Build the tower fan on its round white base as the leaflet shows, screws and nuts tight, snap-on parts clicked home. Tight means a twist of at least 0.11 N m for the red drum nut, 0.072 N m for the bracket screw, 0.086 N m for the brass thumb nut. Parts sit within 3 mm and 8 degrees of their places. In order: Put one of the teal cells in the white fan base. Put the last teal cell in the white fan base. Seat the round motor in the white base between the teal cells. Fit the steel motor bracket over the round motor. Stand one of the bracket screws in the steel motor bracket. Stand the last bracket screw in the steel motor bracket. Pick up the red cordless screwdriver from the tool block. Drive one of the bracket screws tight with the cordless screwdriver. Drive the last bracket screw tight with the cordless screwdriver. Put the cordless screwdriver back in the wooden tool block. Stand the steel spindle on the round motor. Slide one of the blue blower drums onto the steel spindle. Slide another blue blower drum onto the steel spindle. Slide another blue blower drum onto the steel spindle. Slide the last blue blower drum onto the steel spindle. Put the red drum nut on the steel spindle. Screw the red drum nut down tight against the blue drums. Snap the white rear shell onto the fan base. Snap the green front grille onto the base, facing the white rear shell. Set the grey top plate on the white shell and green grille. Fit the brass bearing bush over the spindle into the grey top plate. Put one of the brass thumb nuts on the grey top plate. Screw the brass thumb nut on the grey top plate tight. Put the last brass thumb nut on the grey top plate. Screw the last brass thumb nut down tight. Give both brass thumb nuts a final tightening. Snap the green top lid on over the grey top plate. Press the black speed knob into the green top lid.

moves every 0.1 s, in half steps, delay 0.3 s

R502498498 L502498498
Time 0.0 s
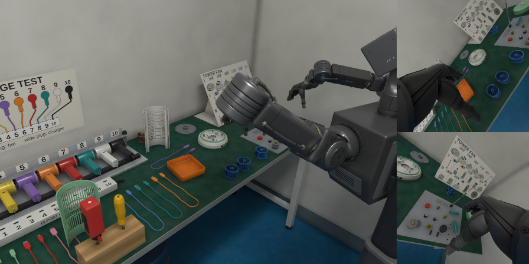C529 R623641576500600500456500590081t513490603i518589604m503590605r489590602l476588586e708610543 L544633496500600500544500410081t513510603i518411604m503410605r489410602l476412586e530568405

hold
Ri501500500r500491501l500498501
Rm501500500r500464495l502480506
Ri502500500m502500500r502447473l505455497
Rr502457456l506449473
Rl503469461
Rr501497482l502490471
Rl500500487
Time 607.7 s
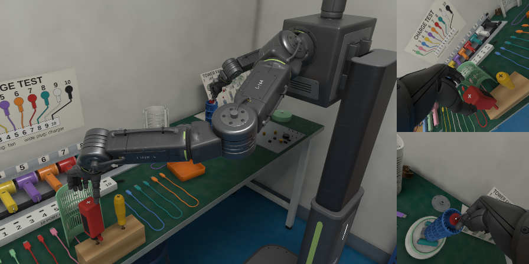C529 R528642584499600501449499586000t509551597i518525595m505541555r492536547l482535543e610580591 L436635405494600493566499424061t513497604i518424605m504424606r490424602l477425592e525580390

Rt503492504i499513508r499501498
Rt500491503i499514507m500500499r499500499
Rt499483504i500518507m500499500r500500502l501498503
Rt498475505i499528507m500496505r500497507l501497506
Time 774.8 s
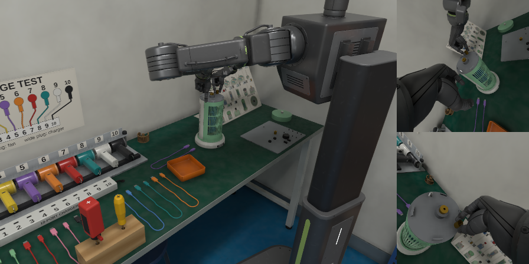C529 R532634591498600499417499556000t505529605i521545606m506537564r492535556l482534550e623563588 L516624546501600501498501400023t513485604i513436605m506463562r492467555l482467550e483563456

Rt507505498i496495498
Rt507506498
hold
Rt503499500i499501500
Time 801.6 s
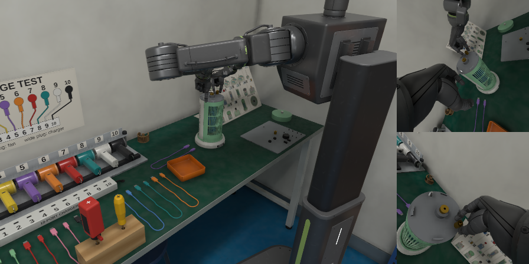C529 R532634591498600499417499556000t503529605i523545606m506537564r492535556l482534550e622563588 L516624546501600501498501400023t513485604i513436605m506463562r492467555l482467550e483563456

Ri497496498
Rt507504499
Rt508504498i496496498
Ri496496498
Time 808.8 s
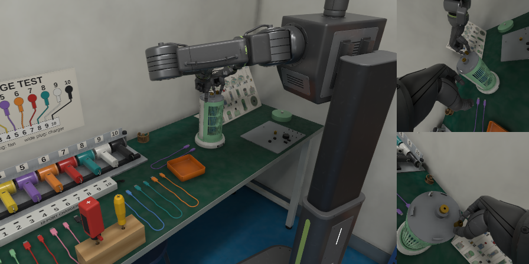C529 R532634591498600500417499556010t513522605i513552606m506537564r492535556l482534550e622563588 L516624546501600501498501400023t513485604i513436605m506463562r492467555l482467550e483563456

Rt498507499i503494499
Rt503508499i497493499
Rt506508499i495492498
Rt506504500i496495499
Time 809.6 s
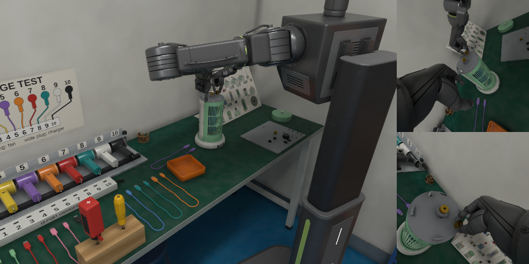C529 R532634591498600499417499556000t504530605i521545606m506537564r492535556l482534550e622563588 L516624546501600501498501400023t513485604i513436605m506463562r492467555l482467550e483563456

Rt508504499i496496498
Rt508505498i496495498
hold
Rt506507498
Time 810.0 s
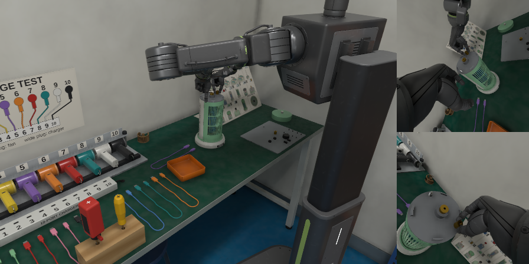C529 R532634591498600499417499556002t507527605i518547606m506537564r492535556l482534550e622563588 L516624546501600501498501400023t513485604i513436605m506463562r492467555l482467550e483563456

Rt504500500i499501500
Rt503497500i499504500
Rt503496500i499505500
Rt498497500i501504500
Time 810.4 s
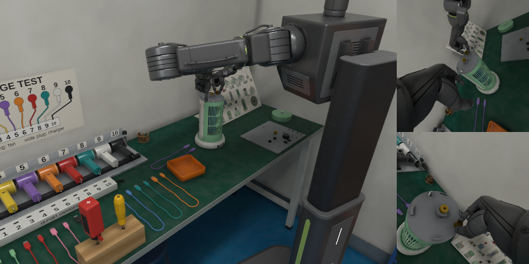C529 R532634591498600500417499556004t511526605i514548606m506537564r492535556l482534550e622563588 L516624546501600501498501400023t513485604i513436605m506463562r492467555l482467550e483563456

Rt493500500i506501500
Rt489503500i510497500
Rt490506500i510495500
Rt495506500i505494500
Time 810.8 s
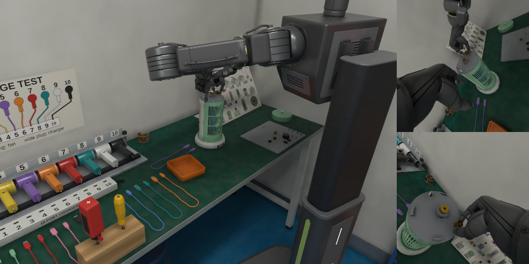C529 R532634591498600500417499556011t512522605i514553606m506537564r492535556l482534550e622563588 L516624546501600501498501400023t513485604i513436605m506463562r492467555l482467550e483563456

Rt501507500i499493499
Rt505508499i495492498
Rt506507499i495493498
Rt506504500i497496499
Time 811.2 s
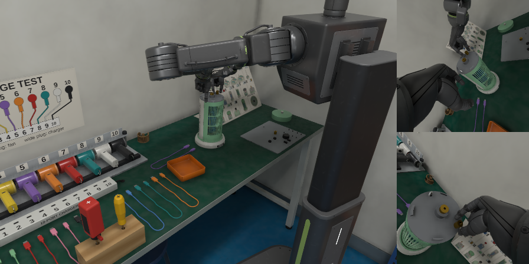C529 R532634591498600499417499556003t502527605i525548607m506537564r492535556l482534550e622563588 L516624546501600501498501400023t513485604i513436605m506463562r492467555l482467550e483563456

Rt506503500i497496499
Rt507503499i497496498
Rt507503499i496496498
Rt508503499
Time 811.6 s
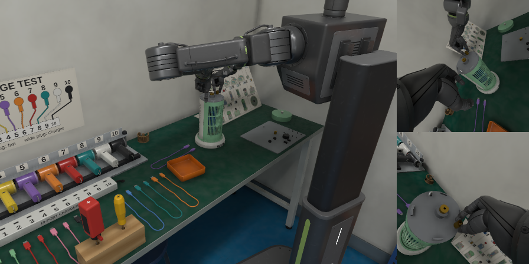C529 R532634591498600499417499556000t504530605i521545606m506537564r492535556l482534550e622563588 L516624546501600501498501400023t513485604i513436605m506463562r492467555l482467550e483563456

Rt508504499i496495498
Rt508505498i497495498
hold
Rt506507498
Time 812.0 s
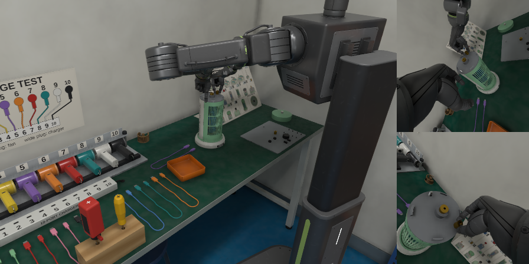C529 R532634591498600499417499556002t507527605i517547606m506537564r492535556l482534550e622563588 L516624546501600501498501400023t513485604i513436605m506463562r492467555l482467550e483563456

Rt504498500i499503500
Rt503495500i499505500
Rt502496500i500505500
Rt496498500i504502500
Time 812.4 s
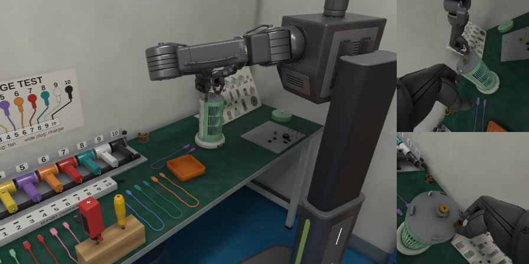C529 R532634592498600500417499556004t511526605i514548606m506537564r492535556l482534550e622563588 L517624546501600501498501400023t513485604i513436605m506463562r492467555l482467550e483563456

Rt491502500i509499500
Rt488505500i510495500
Rt492506500i507494500
Rt498507500i501494499
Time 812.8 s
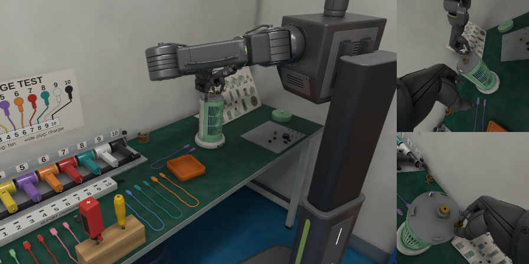C529 R531634591498600500417499556011t511522605i516552606m506537564r492535556l482534550e622563588 L516624545501600501498501400023t513485604i513436605m506463562r492467555l482467550e483563456

Rt505508500i497493499
Rt506508499i495492498
Rt506504500i496495499
Rt506503499
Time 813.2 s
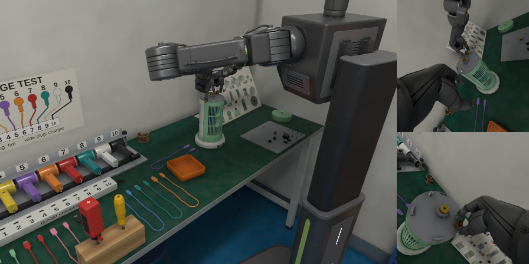C529 R532634591498600499417499556002t501527605i524547606m506537564r492535556l482534550e622563588 L516624546501600501498501400023t513485604i513436605m506463562r492467555l482467550e483563456

Ri497496498
Rt507503499i497496498
Rt507504499i496496498
Rt508504499i496496498
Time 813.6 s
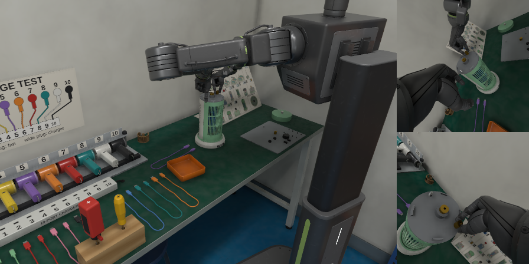C529 R532634591498600499417499556000t504530605i520545606m506537564r492535556l482534550e622563588 L516624546501600501498501400023t513485604i513436605m506463562r492467555l482467550e483563456

Rt508505498
Rt508506498i498495498
hold
Rt504499500i499501500
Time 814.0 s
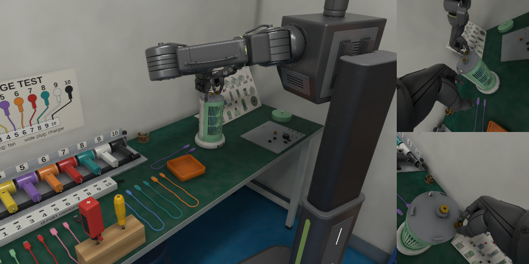C529 R532634591498600500417499556003t508527605i516548606m506537564r492535556l482534550e622563588 L516624546501600501498501400023t513485604i513436605m506463562r492467555l482467550e483563456

Rt503496500i499504500
Rt502496500i499505500
Rt498498500i502503500
Rt492500500i507500500
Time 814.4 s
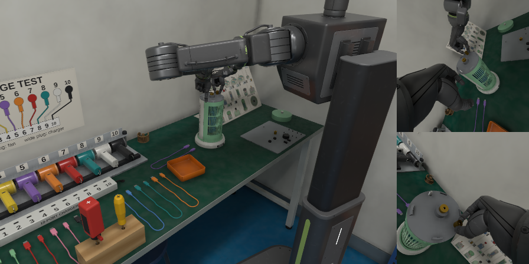C529 R532634592498600499417499556006t512525605i514549606m506537564r492535556l482534550e623563588 L517624546501600501498501400023t513485604i513436605m506463562r492467555l482467550e483563456

Rt489504500i510497500
Rt490505500i509495500
Rt496506500i504494500
Rt502507500i498493499
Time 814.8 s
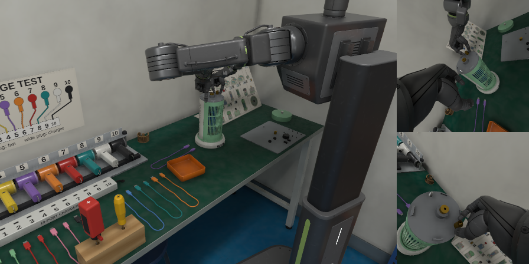C529 R532634591498600500417499556010t508522605i518552606m506537564r492535556l482534550e622563588 L516624546501600501498501400023t513485604i513436605m506463562r492467555l482467550e483563456

Rt506508499i495492498
Rt507505500
Ri497496499
hold
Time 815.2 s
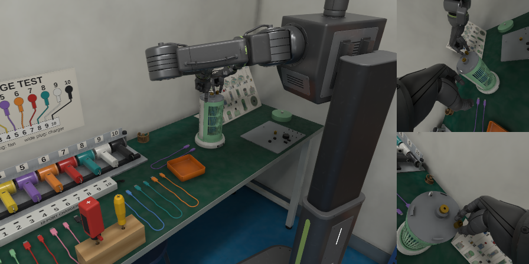C529 R532634591498600499417499556000t503529605i523545606m506537564r492535556l482534550e622563588 L516624546501600501498501400023t513485604i513436605m506463562r492467555l482467550e483563456

Rt506503499i497496498
Rt507504499i496496498
Rt508504498i496496498
Rt508505498i496495498
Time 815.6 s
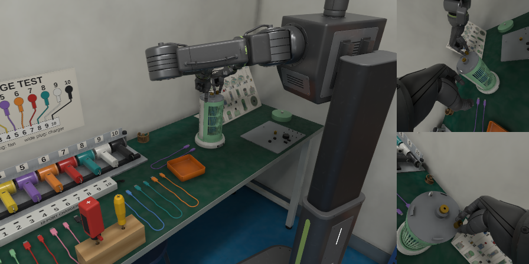C529 R532634591498600499417499556000t505529605i520546607m506537564r492535556l482534550e622563588 L516624546501600501498501400023t513485604i513436605m506463562r492467555l482467550e483563456

Rt508506498i497495498
hold
Rt504500500i499501500
Rt503498500i499503500
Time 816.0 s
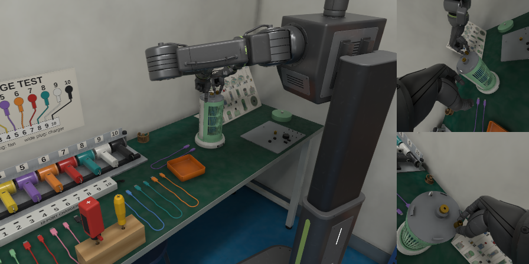C529 R532634591498600499417499556004t509526605i515548606m506537564r492535556l482534550e622563588 L516624546501600501498501400023t513485604i513436605m506463562r492467555l482467550e483563456

Rt502496500i499505500
Rt500497500i501504500
Rt494499500i505502500
Rt489502500i509498500
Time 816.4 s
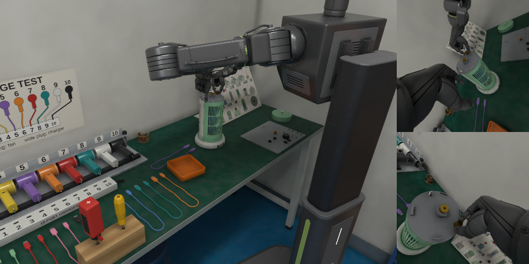C529 R532634591498600499417499556007t513524605i513550606m506537564r492535556l482534550e622563588 L517624546501600501498501400023t513485604i513436605m506463562r492467555l482467550e483563456

Rt489505500i510495500
Rt494506500i506494500
Rt500507499i500493499
Rt505508499i496492498
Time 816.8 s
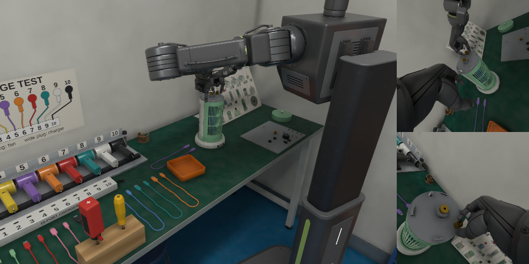C529 R532634591498600499417499556009t505523605i520552606m506537564r492535556l482534550e622563588 L516624546501600501498501400023t513485604i513436605m506463562r492467555l482467550e483563456

Rt506508499i495492498
Rt506504500i497495499
Rt506503500i497496499
Ri497496498
